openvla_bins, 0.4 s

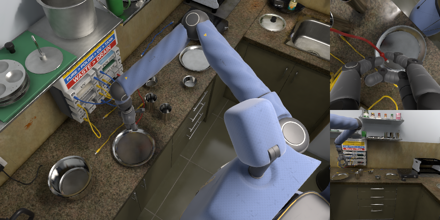R -176 81 1557, 8 47 88, 8 87 -48, 0, tips 0 -13 169, 15 8 175, -15 -25 119. Base. Camera 1502, 0 -55 -83

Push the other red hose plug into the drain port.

103 117 131 126 135 209 0 128 128 128 128 128 128 128 128 128 128 128 128
